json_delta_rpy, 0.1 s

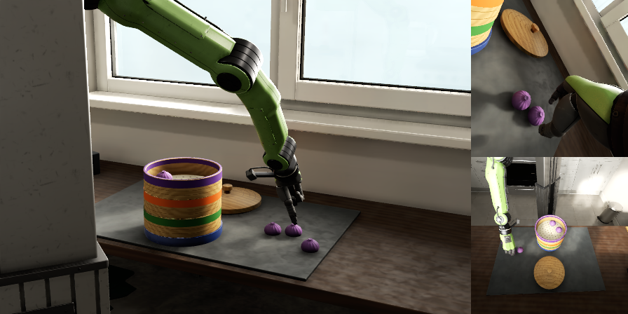R 123 -678 64, -16 -24 -96, 89 -45 -3, 32, tips 15 15 124, 15 79 125, 6 43 75, -10 40 66. Camera -1253 105 668, 88 -39 -28, -41 -91 1

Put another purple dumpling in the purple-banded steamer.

{"arm": {"position": {"x": -0.2, "y": -0.1, "z": -2.1}}}
